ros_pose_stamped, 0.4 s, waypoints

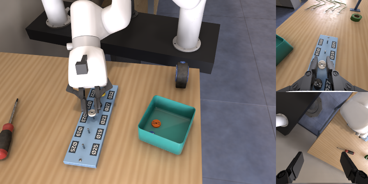R 382 -90 329, 0 3 -100, 70 72 2, 89. L 623 150 66, 75 32 -58, 39 -92 0, 22. Camera 954 403 565, -62 -22 -76, -31 95 -3
right_pose: {position: {x: 0.3820, y: -0.0896, z: 0.3286}, orientation: {x: -0.375, y: -0.927, z: -0.013, w: 0.006}}
right_gripper: {position: 0.0890}
left_pose: {position: {x: 0.6234, y: 0.1505, z: 0.0664}, orientation: {x: -0.871, y: -0.180, z: -0.448, w: 0.091}}
left_gripper: {position: 0.0219}

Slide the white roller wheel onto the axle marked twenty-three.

right_pose: {position: {x: 0.3821, y: -0.0897, z: 0.3285}, orientation: {x: -0.375, y: -0.927, z: -0.013, w: 0.006}}
left_pose: {position: {x: 0.6236, y: 0.1499, z: 0.0618}, orientation: {x: -0.872, y: -0.176, z: -0.448, w: 0.091}}
left_gripper: {position: 0.0087}
